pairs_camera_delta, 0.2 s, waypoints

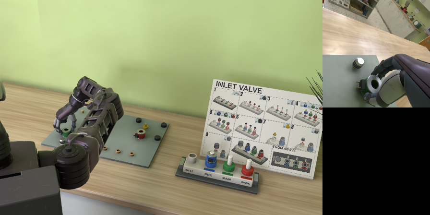R -381 91 1468, -5 86 50, -91 17 -38, 33, tips 13 16 104, 20 61 105, 5 61 106, -8 33 55, -18 33 50. Base. Camera 877, 5 -86 -51

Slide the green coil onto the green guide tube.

position x=-1 y=+0 z=+0 rotation rx=-0.1 ry=+0.4 rz=+0.3 grip=-4 thumb thumb_x=+0 thumb_y=-1 thumb_z=+0 index index_x=+0 index_y=-6 index_z=+0 middle middle_x=+0 middle_y=+1 middle_z=-1 little little_x=+0 little_y=+0 little_z=+0 | base forward=+0 left=+0 turn_left=+0.0
